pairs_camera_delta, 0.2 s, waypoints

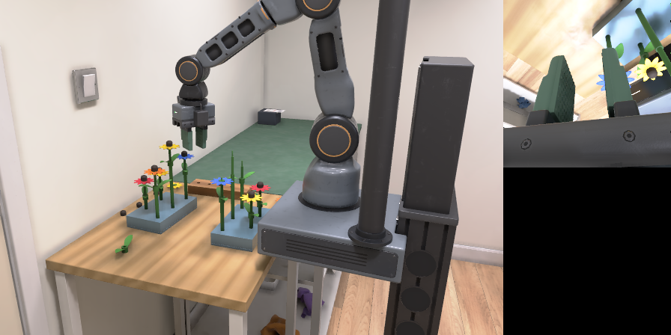R -149 -62 1106, -3 94 33, 81 -17 56, 28. Base. Camera 544, 1 -95 -31

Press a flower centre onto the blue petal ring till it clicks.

position x=-14 y=-26 z=+53 rotation rx=+1.3 ry=-6.9 rz=-1.3
